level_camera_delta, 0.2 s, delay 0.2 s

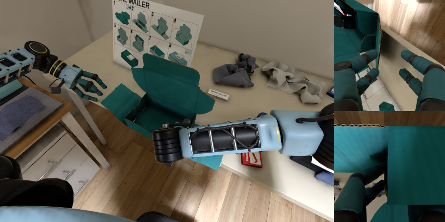R 72 493 291, 31 76 58, -88 0 47, 0, tips 19 -4 130, 19 8 130, -19 0 127, -19 -12 129. L -261 454 443, 76 63 -15, -61 78 15, 36, tips 18 26 131, 19 -26 131, -19 -26 131, -19 26 131. Base. Head 20 52. Camera 1303, 0 79 61, 100 0 0

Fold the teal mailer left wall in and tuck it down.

R500504501501500499500t499528480i500458461m500467470r500538471 L528516491499507504508t500504500i500496500m500496500r500504500 B500500500
